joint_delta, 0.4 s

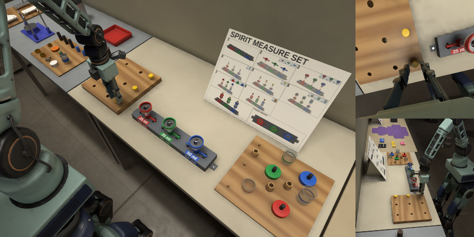R joints -25 31 -4 118 3 31 26, 426 154 922, 0 -1 -100, -14 -99 0, 36. Torso joints 422. Base. Camera 49 -462 1587, 49 38 -78, 55 -83 -6

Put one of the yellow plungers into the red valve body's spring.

R503523503500503476497500
